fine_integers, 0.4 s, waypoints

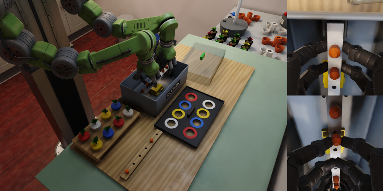R 431 152 120, -7 26 -96, -100 0 7, 7, tips 19 -9 145, 18 14 146, -18 4 145, -18 -4 145. L 430 288 88, 0 0 -100, 100 -1 0, 13, tips 18 14 145, 18 -15 146, -18 -15 146, -18 14 145. Base. Camera 857 -464 774, -43 56 -71, 82 58 -3
43149,15181,11978,-21035,21143,3628,736,1882,-916,14461,1842,1421,14571,-1842,426,14516,-1842,-448,14471,43029,28776,8836,22292,22091,-27,1298,1843,1386,14542,1842,-1512,14597,-1842,-1497,14583,-1842,1416,14520,0,0,0

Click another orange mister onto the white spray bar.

43103,15129,11180,-21033,21138,3633,7,1866,2484,12061,1842,-3444,10705,-1842,-4110,10265,-1842,4042,10333,43052,28764,8757,22270,22098,-47,0,1842,-2182,12167,1842,3496,10601,-1842,3402,10692,-1842,-3261,10835,0,3,-2
